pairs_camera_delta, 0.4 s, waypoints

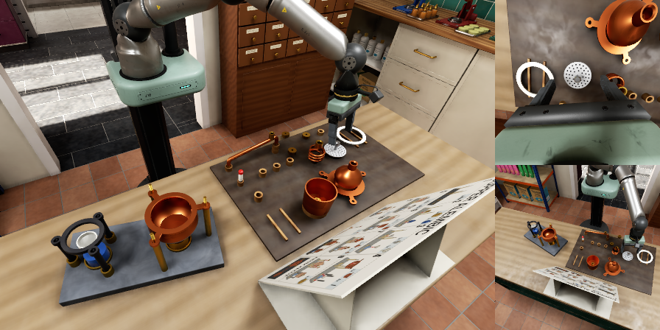R 285 -95 840, 9 80 60, -69 48 -54, 88. Base. Camera 588, 4 -72 -69

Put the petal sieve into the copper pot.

position x=+0 y=+6 z=+5 rotation rx=+0.0 ry=+0.1 rz=-0.1 | base forward=+0 left=+0 turn_left=+0.0
